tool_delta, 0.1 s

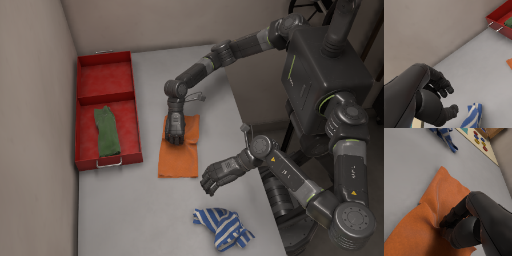R -46 1218 887, 0 100 -3, -2 -3 -100, 0, tips 15 39 124, 21 49 125, 5 47 125, -12 47 122, -28 49 109. L 71 1041 591, -20 98 -5, 95 21 24, 21, tips 15 -28 124, 21 -64 125, 4 -65 125, -12 -65 122, -28 -67 109. Base. Camera 1234, 0 79 62, 100 0 0

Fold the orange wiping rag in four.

R501502502500500500500t506538478i497478488m500488493r500501500l500501500 L500500500500500500499t500500500i500500500m500500500r500500500l500500500 B500500500
